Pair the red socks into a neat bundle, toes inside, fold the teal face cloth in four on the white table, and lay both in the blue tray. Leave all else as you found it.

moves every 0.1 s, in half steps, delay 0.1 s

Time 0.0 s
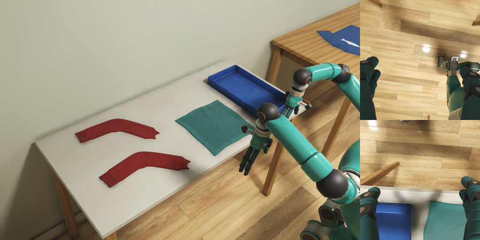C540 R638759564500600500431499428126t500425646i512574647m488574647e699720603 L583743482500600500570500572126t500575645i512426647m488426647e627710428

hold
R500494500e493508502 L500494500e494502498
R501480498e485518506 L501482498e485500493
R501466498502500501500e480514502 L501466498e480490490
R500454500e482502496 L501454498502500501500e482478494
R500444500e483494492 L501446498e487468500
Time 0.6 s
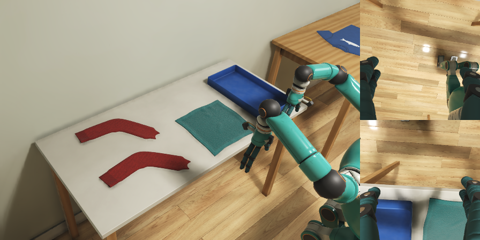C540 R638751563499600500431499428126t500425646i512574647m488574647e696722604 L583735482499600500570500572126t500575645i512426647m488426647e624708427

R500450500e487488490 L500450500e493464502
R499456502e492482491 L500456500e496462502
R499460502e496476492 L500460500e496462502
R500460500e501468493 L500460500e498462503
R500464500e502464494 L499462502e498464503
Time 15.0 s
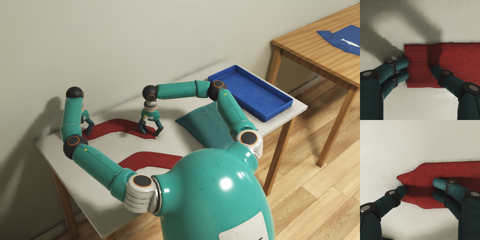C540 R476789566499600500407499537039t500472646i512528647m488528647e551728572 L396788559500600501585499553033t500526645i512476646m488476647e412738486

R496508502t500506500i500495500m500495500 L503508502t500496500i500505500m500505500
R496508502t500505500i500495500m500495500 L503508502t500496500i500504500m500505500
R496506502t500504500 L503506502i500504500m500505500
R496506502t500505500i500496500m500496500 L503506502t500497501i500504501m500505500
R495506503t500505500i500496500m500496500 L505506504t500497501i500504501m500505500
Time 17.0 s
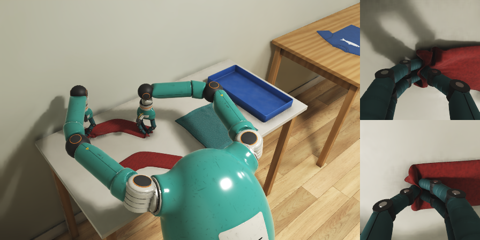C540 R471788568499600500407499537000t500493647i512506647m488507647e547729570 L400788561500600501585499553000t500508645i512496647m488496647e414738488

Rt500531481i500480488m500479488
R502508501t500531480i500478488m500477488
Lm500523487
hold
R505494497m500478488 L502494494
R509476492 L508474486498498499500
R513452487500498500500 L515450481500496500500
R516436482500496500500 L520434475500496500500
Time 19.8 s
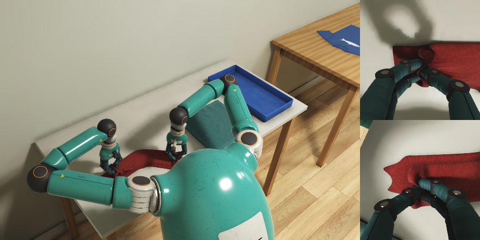C540 R507784522500600500401500516000t500495646i512506647m488506647e562721573 L440783500500600500571500571000t500508645i512496646m488497647e395728440

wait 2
R501506493 L499508494
R503512487 L500514490500502500500
R503516487500502500500 L500516490
R502516491 L501514493
R499510494 L501510496
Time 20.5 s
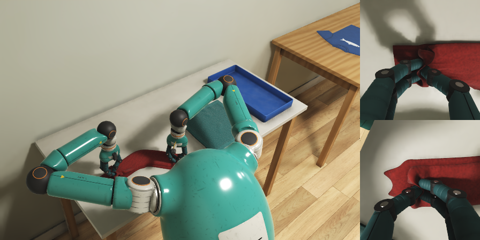C540 R508786520500600500401500517000t500495646i512506647m488506647e560723573 L440785499500600500571500570000t500508645i512496646m488497647e395729439

hold
R500500500
hold
hold
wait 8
R510498497500500503500t500526483i500481490m500481490 L495500496t500476486i500518490m500520489
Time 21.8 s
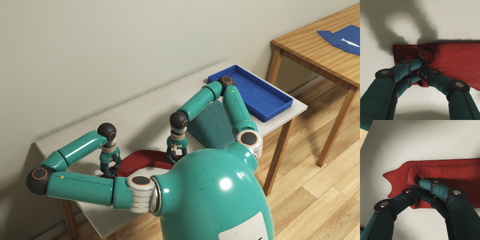C540 R508787519500600500401500517000t500495646i512506647m488506647e560723573 L440786498500600500571500570000t500508645i512496646m488497647e395729439

R519496495501500506500t500507493i500497496m500497496 L491498493t500493494i500502496m500503495
R523496493501500506500t500482499i500518500m500518500 L490494490t500515500i500481500m500481500
R522496495502500504500t500474500i500522501m500522501 L490490490t500525501i500473501m500477500
R515498497500500503500t500469501i500529501m500529501 L490482490t500528502i500473501m500473501
R508500499t500481500i500517500m500517500 L491472493t500516501i500484500
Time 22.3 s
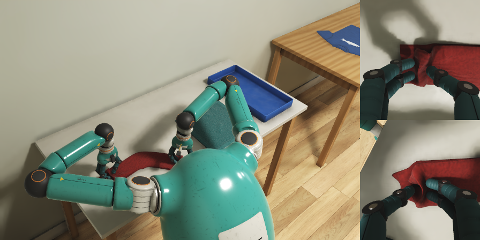C540 R513786518496600501402496517036t500473646i512526647m488526647e565722574 L438784496500600500571500570036t500528646i512474647m488477647e396727434

R503504500t500492500m500508500 L491454493t500505500m500491500
R500508500t500499500i500502500 L486442486
R500512500 L468444467
R501510498 L448456449
R501508498 L437472438
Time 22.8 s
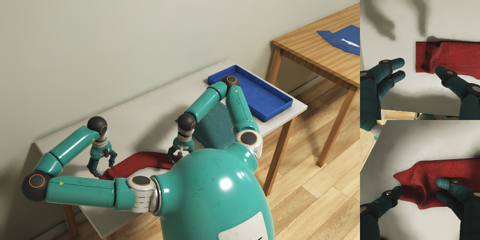C540 R513788518496600501402496517052t500465645i512534647m488534647e565724574 L430771489500600500571500570049t500534646i512467646m488468647e398720422

R500506500 L435486436
Ri500499500 L441492443
R500502500500500500500 L452494452
L471496472
hold
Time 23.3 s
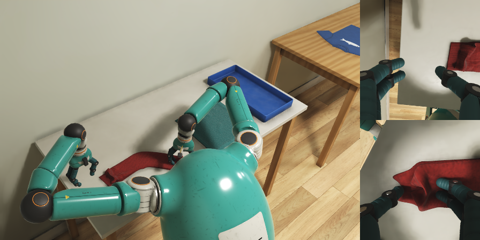C540 R513789518495600501402495517052t500465645i512534646m488534647e565724574 L417768476501600500571499570049t500534646i512467646m488468647e407712402

L500500500
hold
R500504500t500504500i500496500m500495500 L500500500
Rt500505500i500495500
R497508500m500495500
R494508501500500500500t500505500i500495500m500495500
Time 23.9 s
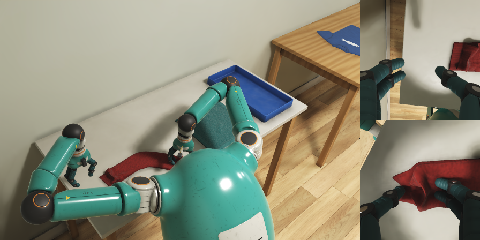C540 R513789518495600501402495517046t500467645i512531647m488531647e565724574 L417768475500600500571500570049t500534646i512467646m488468647e407712402

R494508501t500505500i500495500m500495500
R493508502i500495500m500495500
R493508502500500503500t500505500i500495500m500495500
R494508501t500505500i500495500m500495500
R493508502i500495500m500495500
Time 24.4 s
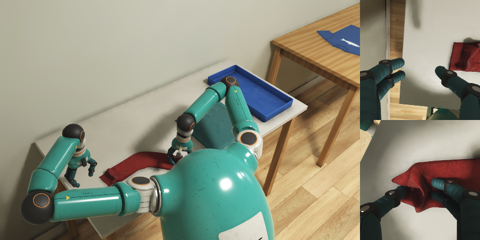C540 R511789518494600501402494517038t500470646i512525646m488525647e564724574 L417768475500600500571500570049t500534646i512467646m488468647e407712402

R492508501500500503500t500505500i500495500m500495500
R492508501t500505500i500495500m500495500
R492508501500500503500t500505500i500496500m500495500
R492508501502500504500t500505500i500496500m500495500
R492508501501500506500t500505500i500496500m500495500
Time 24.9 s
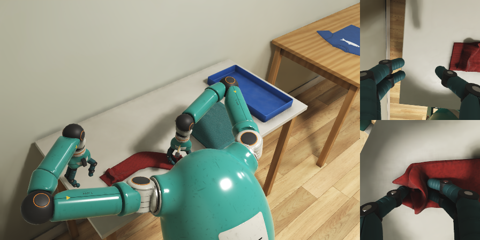C540 R510789519493600502402493517028t500473646i512519646m488518647e563724574 L417768475500600500571500570049t500534646i512467646m488468647e407712402

R493508502501500506500t500505500i500496500m500495500
R492510504499500507500t500505500i500496500m500495500
R490510503501500508500t500505500i500496500m500495500
R490510503503500510500t500505500i500496500m500495500
R492510501503500510500t500505500i500496500m500495500
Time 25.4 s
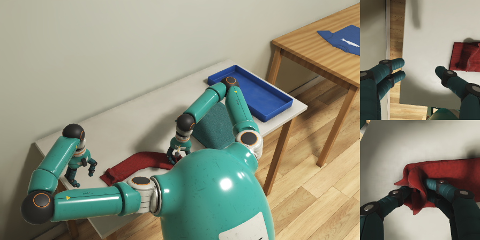C540 R508788519488599502402488517019t500476646i512513646m488512647e564724574 L417768475500600500571500570049t500534646i512467646m488468647e407712402

Rt500505500i500496500m500495500
Rt500505500i500496500m500495500
R496510502t500504500i500496500m500494499
Rt500504500i500496500m500494499
R499510502500500503500t500504500i500496500m500494499
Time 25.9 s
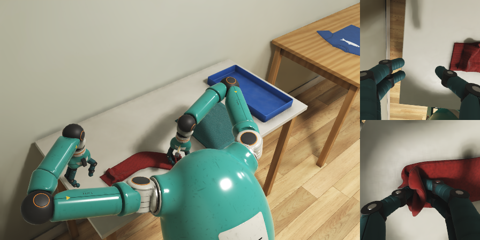C540 R507788519486599503402486517008t500482645i512508646m488506647e564725574 L417768475500600500571500570049t500534646i512467646m488468647e407712402

R499508502i500496500m500495500
Rt500503501i500496500m500495500
Rt500504501i500496501
Ri500495500m500500499
Rt500506500m500500499
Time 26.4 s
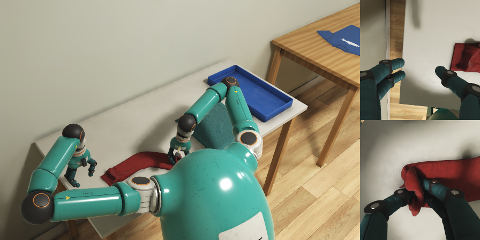C540 R507788519485599503403485517002t500484646i512504647m488503647e565725574 L417768475500600500571500570049t500534646i512467646m488468647e407712402

Rt500507499
Rt500507499i500498499
Rt500508497i500493497m500494497
Rt500518491i500485492m500485493
R499510502t500527484i500478487m500478488
Rt500528483i500477486m500477487
Rt500527484i500477488
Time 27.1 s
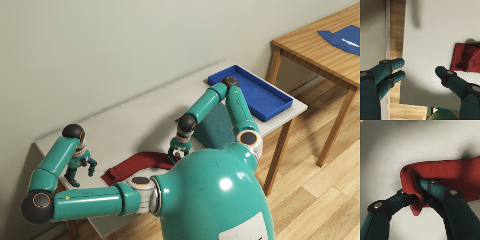C540 R507789519485599503403484517000t500489645i512502646m488503646e565725574 L417768475501600500571500570049t500534646i512467646m488468647e407712402

Rm500478488
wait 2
R497484500501498496500e492478494
R487460500502496491500
R463440499504490482500i500478487
R440434499505484474500
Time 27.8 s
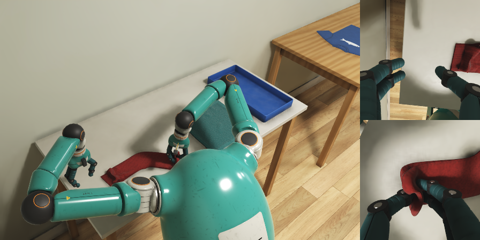C540 R502779519494600504401493511000t500489645i512501647m488503646e560719572 L417768476500600500571500570049t500534646i512467646m488468647e407713402

R420442498506478464500
R408460497505474458500
R405482494502472456500
R407500495502474456500e378488412
R411522496501476457500e390482398
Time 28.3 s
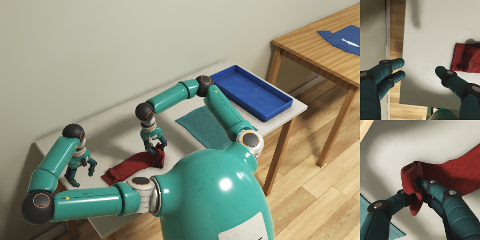C540 R481772518528596508405529490000t500489645i512501647m488502646e527714555 L417768476500600500571500570049t500534646i512467646m488468647e407713402

R418538497498478463500e402498395
R443548498497484475500e427524422
R469548501500492487500e459532458
R488536503e480526484
R496514502500498500500e492506494
